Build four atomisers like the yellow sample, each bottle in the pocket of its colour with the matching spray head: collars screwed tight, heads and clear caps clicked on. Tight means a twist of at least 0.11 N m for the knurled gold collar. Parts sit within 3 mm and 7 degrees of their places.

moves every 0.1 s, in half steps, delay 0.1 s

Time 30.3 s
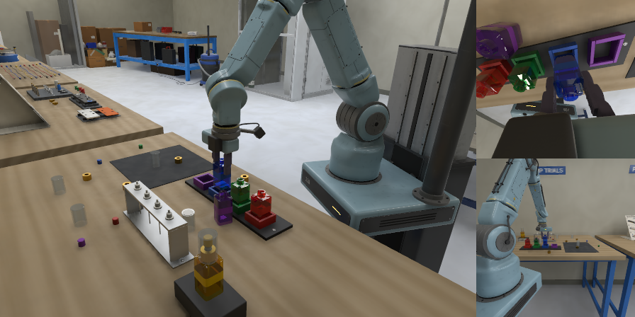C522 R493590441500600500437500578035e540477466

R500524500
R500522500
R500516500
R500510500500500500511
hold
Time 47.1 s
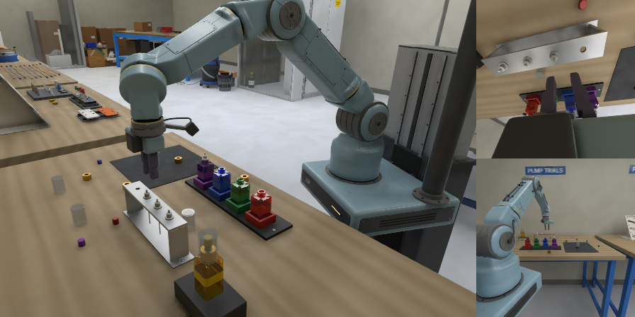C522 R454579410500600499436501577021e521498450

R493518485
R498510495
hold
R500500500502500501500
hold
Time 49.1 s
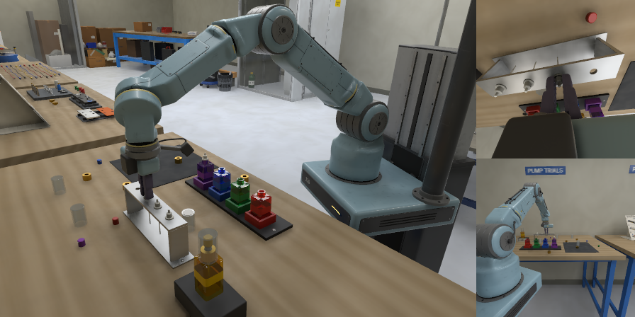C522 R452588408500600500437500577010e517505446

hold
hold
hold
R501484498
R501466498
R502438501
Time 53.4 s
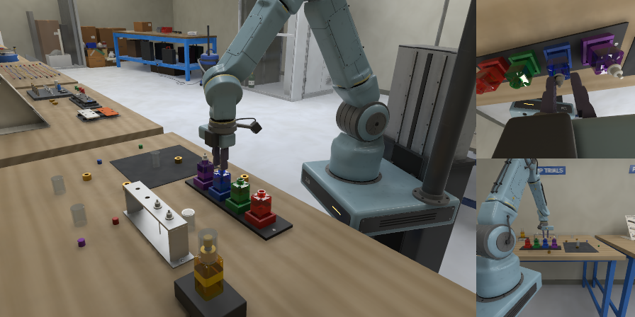C522 R491587443500600500437500577021e542477466

R500472494
R492462482
R478462467
R462468446
R450476427
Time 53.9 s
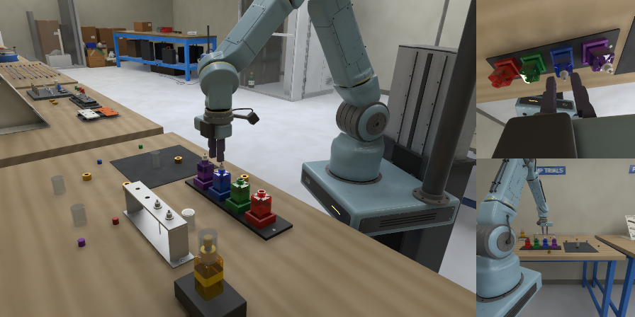C522 R488579437500600500437501577021e544475466

R445486417
R443492416
R444498418
R444502418
R444508418
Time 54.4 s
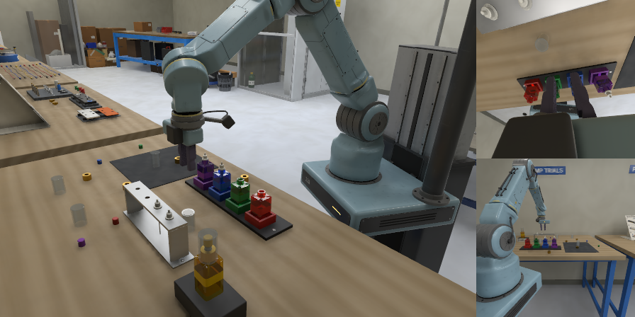C522 R473576415501600500436501577021e534485455

R448512424
R458518438
R468522453499500502500
R480520472
R491518488
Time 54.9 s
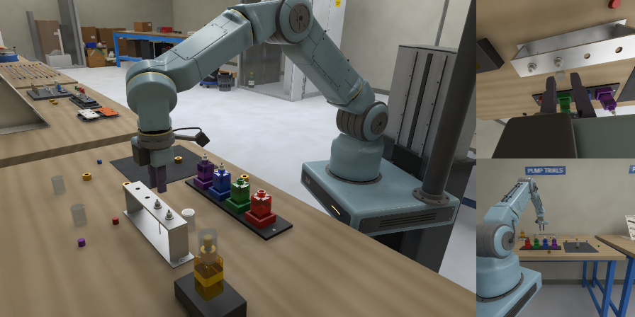C522 R461580398501600500436500577021e524499443

R497510497
hold
hold
hold
hold
R501510503
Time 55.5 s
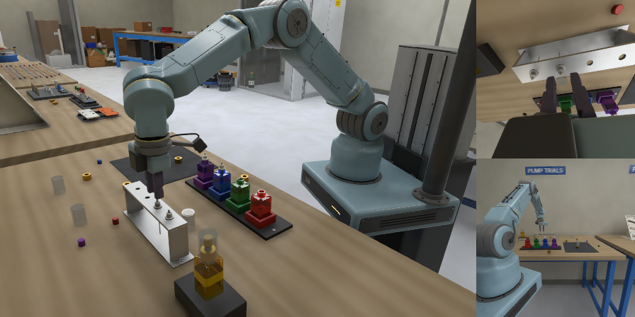C522 R461582397500600500436500577021e523501441

R501520503
R501526503
R499524502
R499518502
R499512502
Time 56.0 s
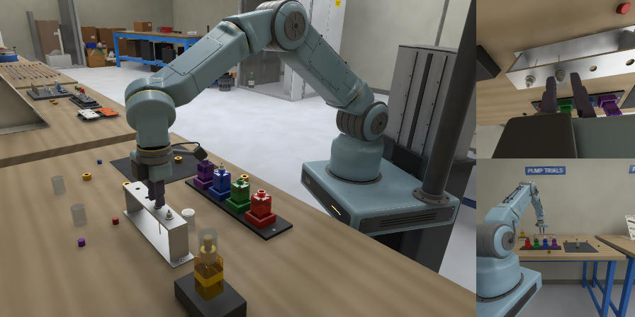C522 R461587398500600500436500577021e522503441

hold
hold
R500500500500502500485
hold
hold
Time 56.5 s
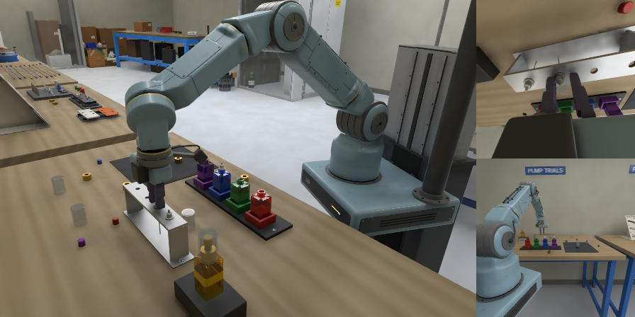C522 R461588398500600500437501578017e521503441

hold
hold
hold
hold
hold
R501486498
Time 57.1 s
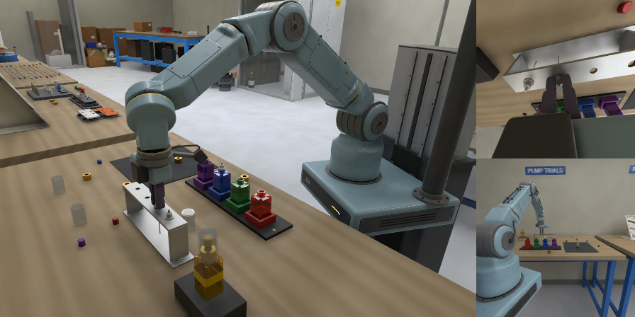C522 R461588398500600500437500578009e521503441

R501466498
R500438500
R500418500
R503420503
R510434508
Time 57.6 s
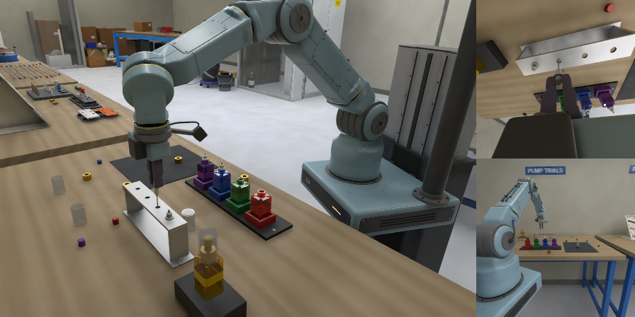C522 R461574398500600499437501578009e524499443

R532452524
R557462542
R578472555
R584482562
R585490564
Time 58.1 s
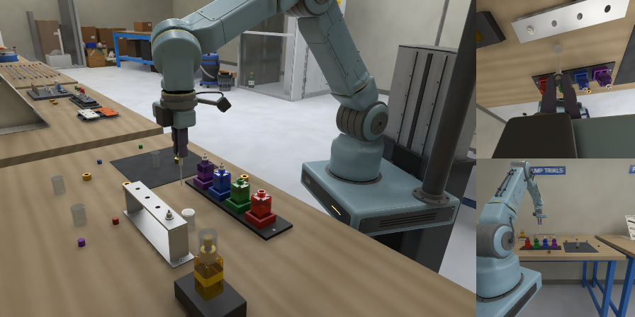C522 R474563408500600499437501578009e535485451

R586496563
R587504561
R581510559
R567516550
R550520537
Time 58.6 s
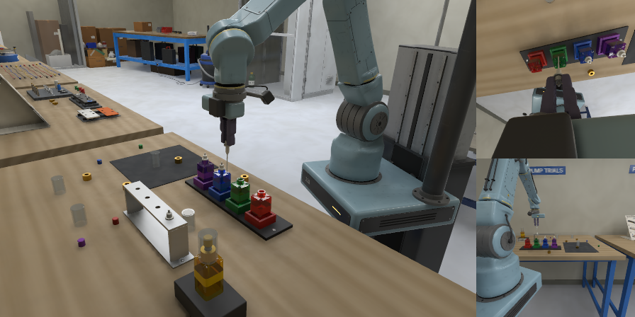C522 R497563424500600499437501578009e554471463

R532522522
R515518512
R503512503
hold
hold
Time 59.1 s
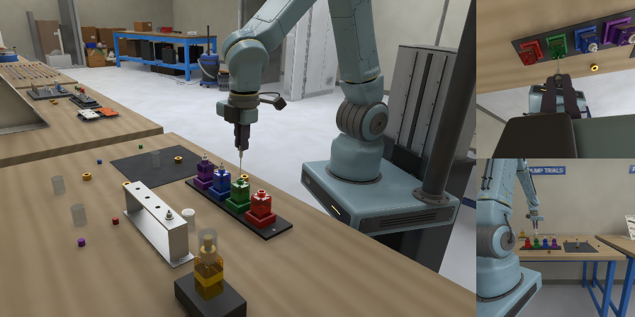C522 R503568429500600500437501578009e558469466

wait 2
R500506500498498499500
R501516498
R501528498498500499500
R501538498
R500548500
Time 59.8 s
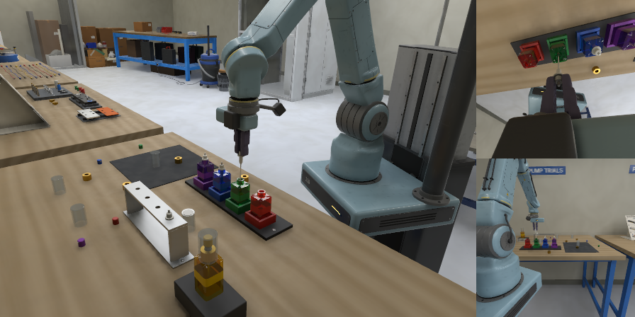C522 R503572428501600498437502577009e556470465

R500552500
R500548500
R500540500
R500530500
R500518500
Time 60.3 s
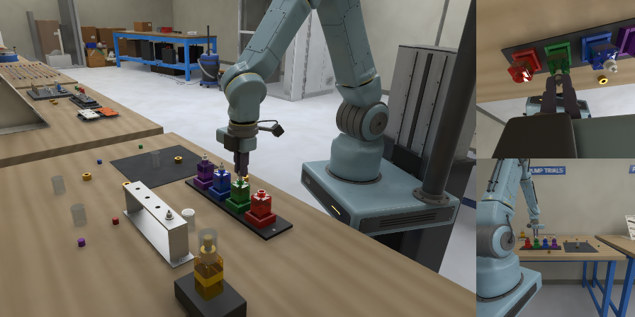C522 R503585428501600498437502578009e549474461

R500510500
R500506500500500500511
hold
hold
R501500498
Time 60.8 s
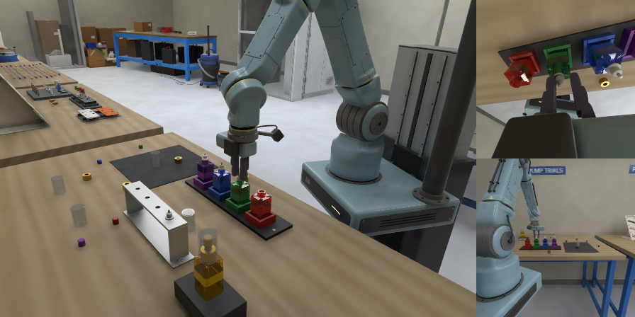C522 R503587428501600498437502577020e548475460

hold
R500500500
hold
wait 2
R503486499
R499472496
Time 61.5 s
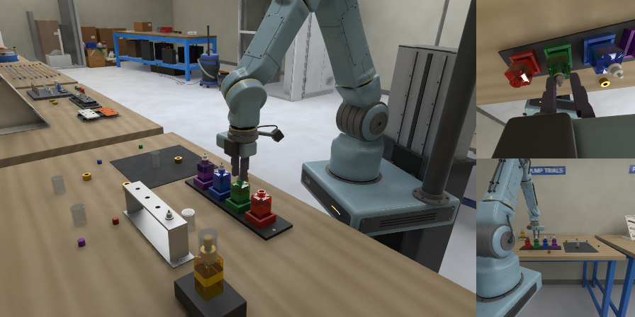C522 R503587428501600498437502578020e548475460

R489462483
R475462470
R458468451
R443476433
R435488426
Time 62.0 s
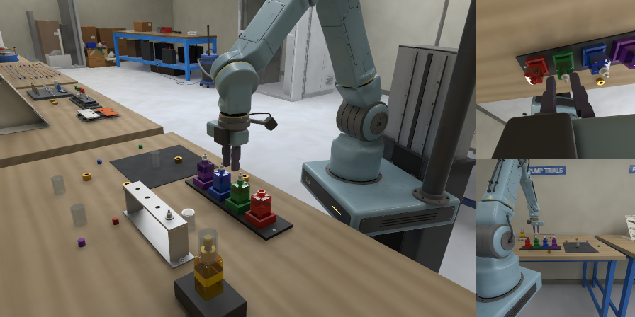C522 R496577420501600498437502577020e549475459

R435494426
R435498426502500501500
R436502424
R439508427
R443512435
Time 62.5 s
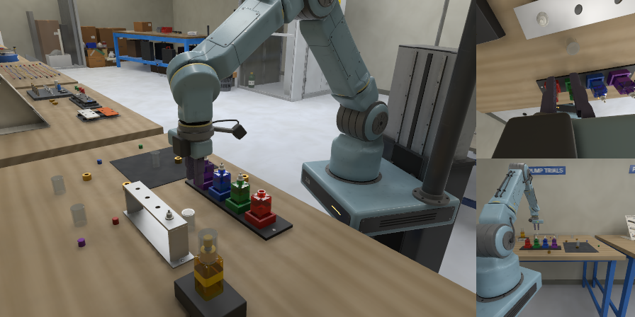C522 R479576399501600500437501577020e536487447

R453518447499500502500
R464522457
R480522474
R491518490
R496508499
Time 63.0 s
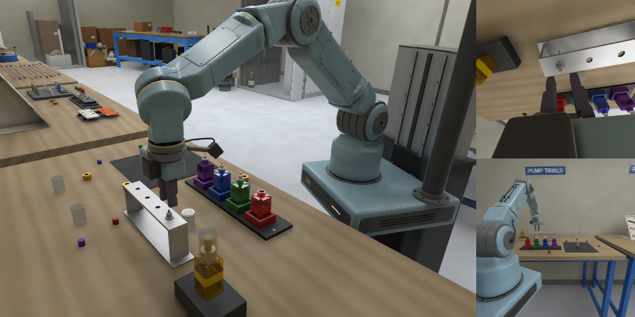C522 R469581387500600500436500577020e527500437

R500502500
hold
R500500500502500501500
hold
hold
R499512502
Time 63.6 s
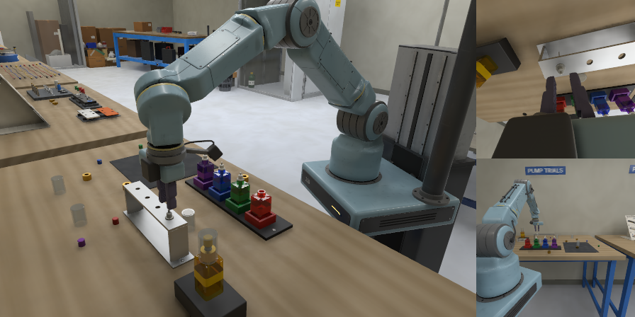C522 R469582387500600500436500577020e527501436

R499522502
R499526502
R499522502
R499518502
R500512500
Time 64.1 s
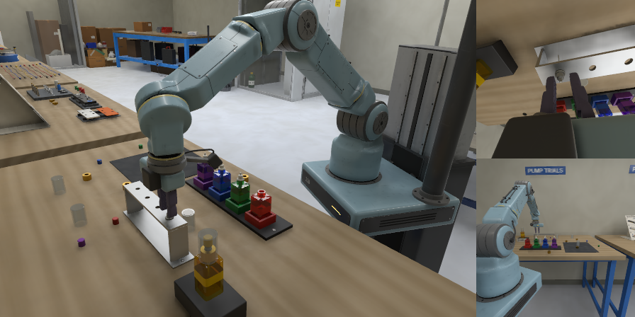C522 R468587388500600500436500577020e526502436

R500506500
hold
hold
R500500500500500500485
hold
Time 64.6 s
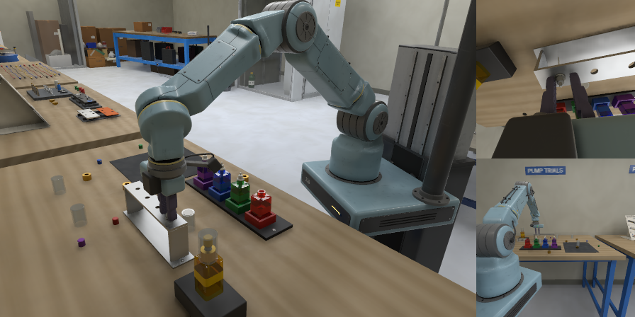C522 R468589388500600500437500577020e525503435

hold
hold
hold
hold
hold
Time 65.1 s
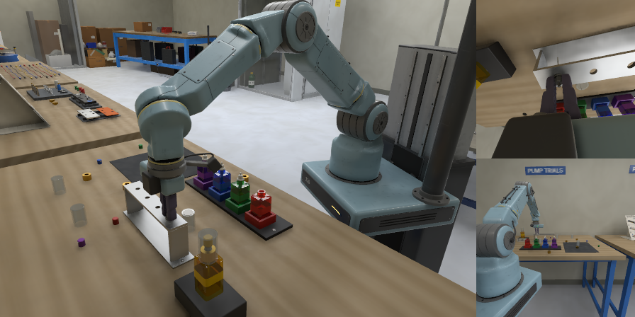C522 R468589388500600500437500577009e525503435

hold
R501484498
R501464498
R503438499
R503418499
R503420503
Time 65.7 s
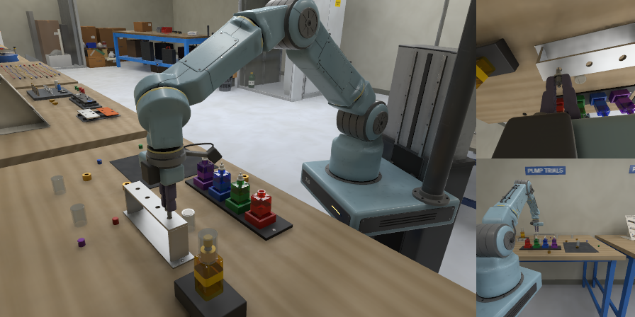C522 R468581388500600500436500577009e527500437

R508434507
R535452521
R564462536
R583472547
R591482549
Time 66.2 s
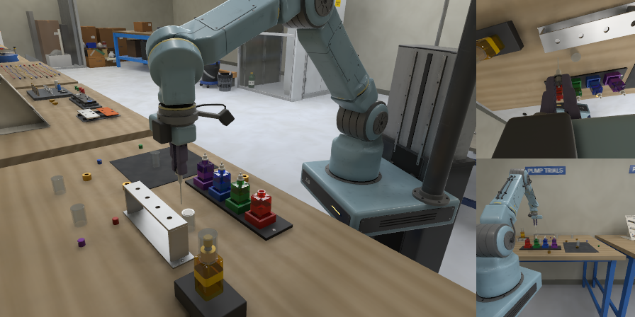C522 R476564392500600500436500577009e536489443

R596490553
R596496553
R594504551
R587510548
R574516541
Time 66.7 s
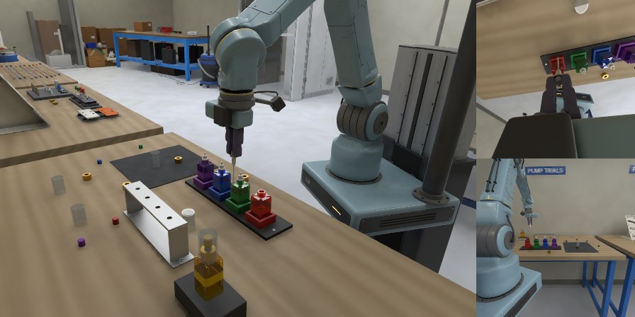C522 R502562406500600500437500577009e555473456

R555520530
R534522518
R516518510
R505510504
hold
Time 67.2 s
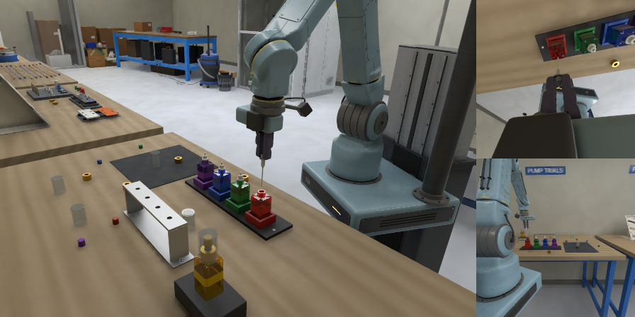C522 R515567414500600500437500577009e562469461

hold
R499508497
R499518497
R499528497
R500536500
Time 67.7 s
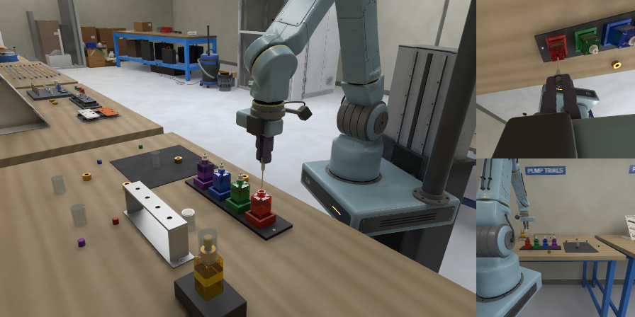C522 R515570414500600500437500577009e561470460

R500548500
R500552500
R500550500
R500540500
R500528500
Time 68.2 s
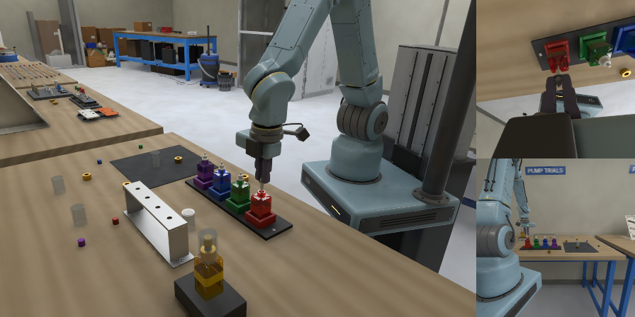C522 R515582413500600500437500577009e555473455

R500518500
R500512500
R500506500498500499512
hold
R501502498
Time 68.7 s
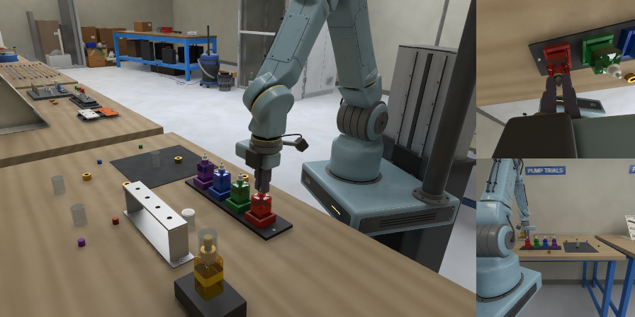C522 R515587414500600500437500577009e553475453

hold
hold
hold
R503486499
R500472500
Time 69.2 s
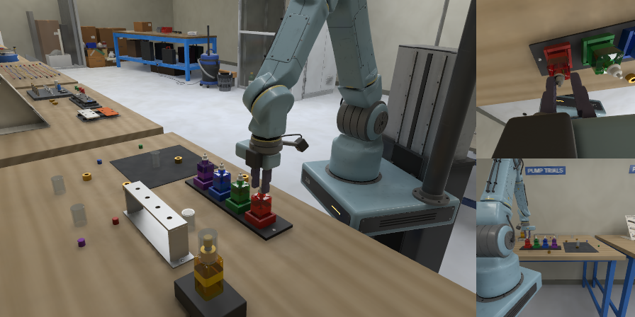C522 R515587413500600500437500577021e553475453

R483466507
R458468517500502500500
R428478529499502502500
R410488538499502504500
R400500541497504503500
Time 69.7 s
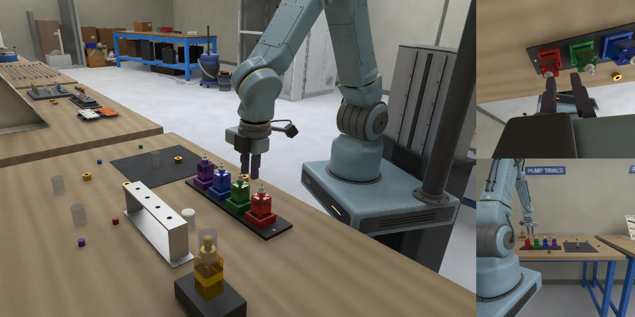C522 R506579417499600499437500578021e552474457

R398506542496506505513
R397508544495506507500
R398510542495508507500
R398512542495510509500
R399514540492510510500
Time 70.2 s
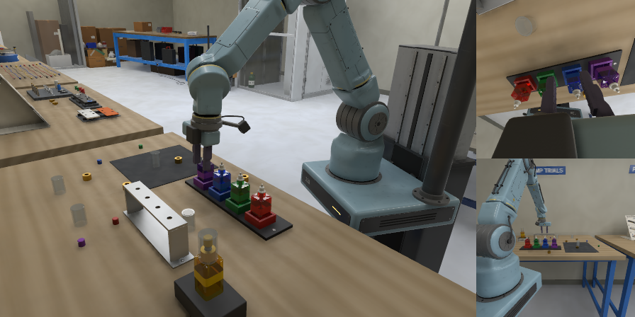C522 R479581428495600496442500581034e539480461

R399516540492510512500
R398516542493512513500
R399518540493514514500
R399518540491514514500
R399520540493512514500
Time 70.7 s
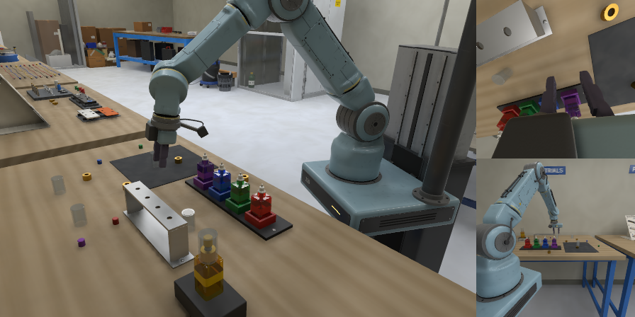C522 R450585440483598491451500587034e524489466

R397520540493512514500
R399522538493512513500
R400524541493510513500
R400524541496510511500
R400524541497508509500
